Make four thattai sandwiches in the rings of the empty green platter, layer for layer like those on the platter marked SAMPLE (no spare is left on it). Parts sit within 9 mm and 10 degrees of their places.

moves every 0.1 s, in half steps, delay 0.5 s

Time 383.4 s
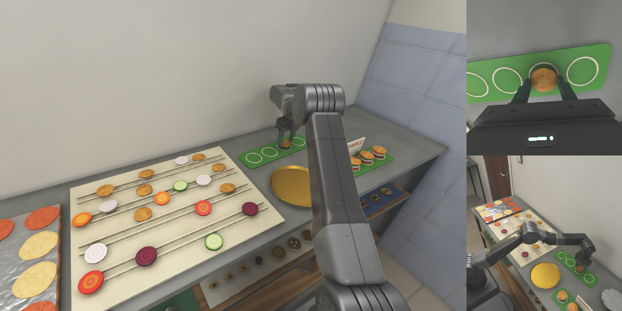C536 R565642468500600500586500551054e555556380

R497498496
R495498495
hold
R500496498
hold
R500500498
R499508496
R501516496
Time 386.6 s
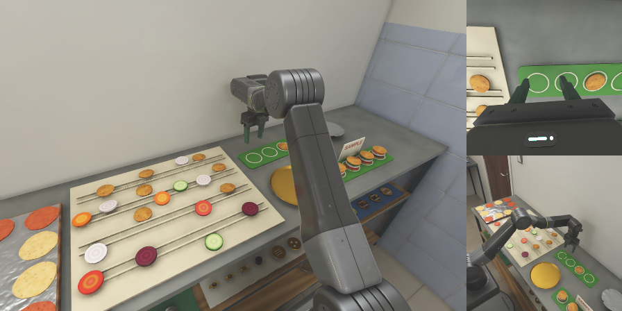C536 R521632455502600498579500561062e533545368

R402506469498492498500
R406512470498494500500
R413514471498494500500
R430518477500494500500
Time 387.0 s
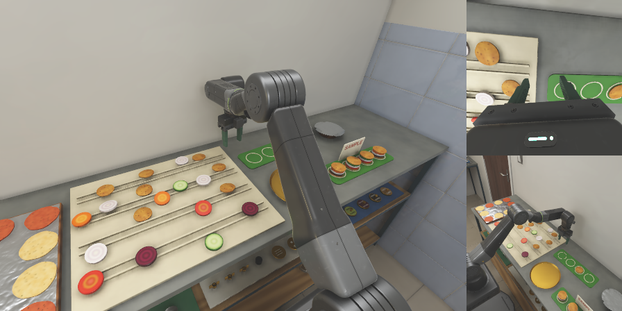C536 R499632448503600497576500565062e522545364

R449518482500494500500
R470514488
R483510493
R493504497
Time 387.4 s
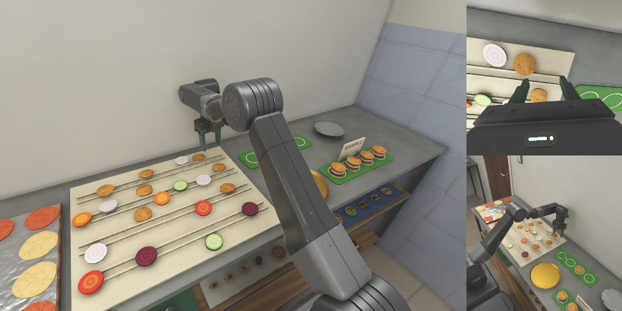C536 R479634442504600496572500569062e511550362

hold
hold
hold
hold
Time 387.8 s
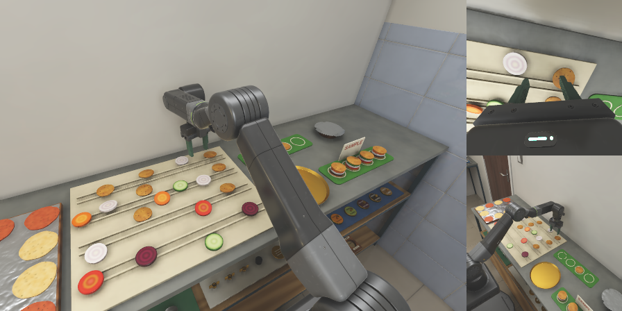C536 R471638439505600496570500571062e507553361

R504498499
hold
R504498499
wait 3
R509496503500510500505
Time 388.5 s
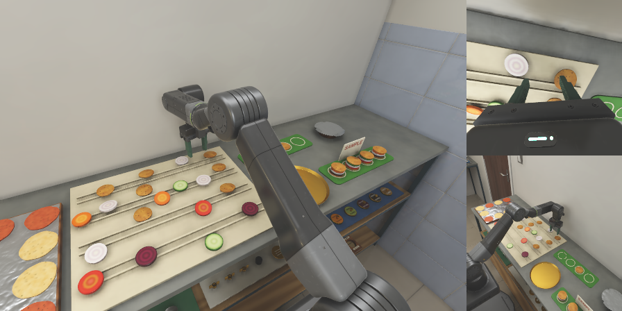C536 R470638439504600496570500571062e507553361

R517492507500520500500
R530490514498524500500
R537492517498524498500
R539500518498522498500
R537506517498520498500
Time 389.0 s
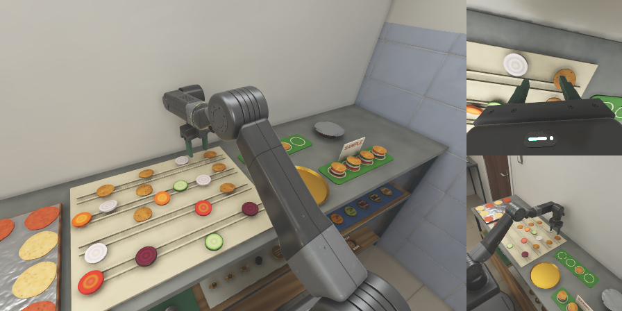C536 R471638439504600496571500571062e507553361

R528506514500514500500
R519506507
R508502501
R502500500
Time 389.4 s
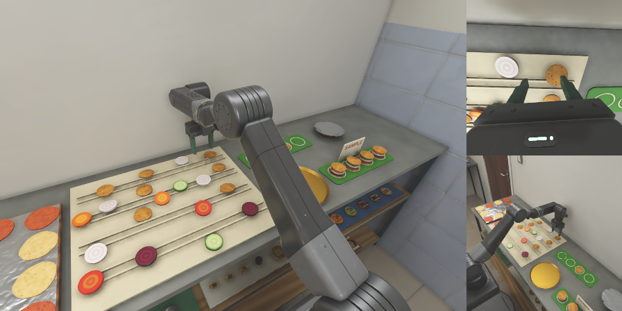C536 R477637443504600494582500557067e511554364

hold
hold
R499514496500500498497
R499528494500500498496
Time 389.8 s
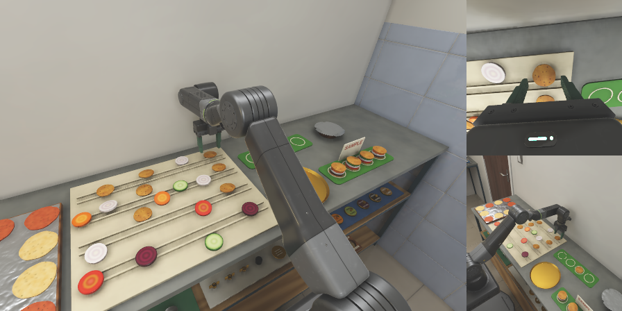C536 R482638445504600493587500550067e513554366

R499528496
R501514496500500500497
R502506498
R500502498500500500497
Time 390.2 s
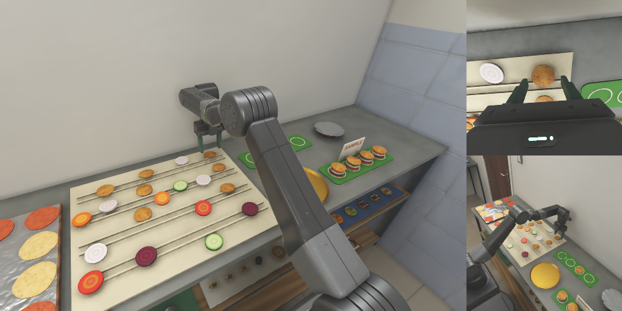C536 R482638445504600493587500550067e513555366

hold
R502500498500500500497
hold
R502498498500500500497
